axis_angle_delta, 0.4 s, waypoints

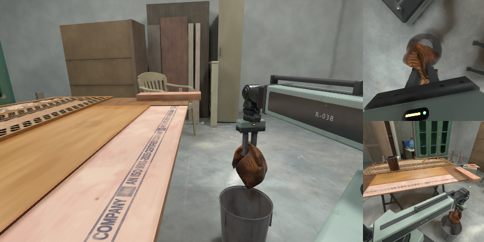R 524 -281 512, 0 -1 -100, 51 86 -1, 23. Camera 98 457 881, 74 -62 -27, -65 -76 -2

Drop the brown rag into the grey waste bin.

position: 0.0 0.0 -4.8; rotation: -0.36 0.14 -0.92 0.1; gripper: 1.4
